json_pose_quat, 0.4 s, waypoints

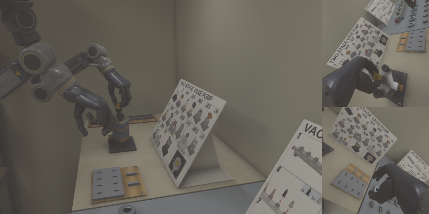R 347 -253 1051, 0 0 -100, 100 0 0, 36, tips 15 21 124, 23 72 125, 6 73 125, -10 40 66, -21 39 60. L 439 88 1032, 0 0 -100, -74 68 0, 16, tips 14 -32 124, 23 -63 125, 5 -64 125, -10 -43 56, -22 -42 51. Base. Camera 379 -959 1308, 21 94 -27, 97 -22 -2
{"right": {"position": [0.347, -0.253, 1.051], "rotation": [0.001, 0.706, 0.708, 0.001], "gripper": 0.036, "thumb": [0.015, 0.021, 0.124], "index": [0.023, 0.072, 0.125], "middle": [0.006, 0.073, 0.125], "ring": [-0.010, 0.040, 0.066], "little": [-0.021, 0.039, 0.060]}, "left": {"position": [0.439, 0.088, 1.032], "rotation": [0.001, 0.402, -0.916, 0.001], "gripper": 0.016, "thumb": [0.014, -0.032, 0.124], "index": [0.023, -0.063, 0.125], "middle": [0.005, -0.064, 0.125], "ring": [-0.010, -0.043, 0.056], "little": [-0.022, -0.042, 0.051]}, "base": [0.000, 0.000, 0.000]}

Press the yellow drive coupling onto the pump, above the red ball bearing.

{"right": {"index": [0.024, 0.072, 0.125], "middle": [0.006, 0.072, 0.125]}, "left": {"position": [0.438, 0.088, 1.023], "rotation": [0.000, 0.400, -0.917, 0.005], "gripper": 0.001, "thumb": [0.019, -0.061, 0.111], "index": [0.021, -0.048, 0.120], "middle": [0.005, -0.048, 0.118], "ring": [-0.010, -0.042, 0.056], "little": [-0.021, -0.041, 0.052]}}
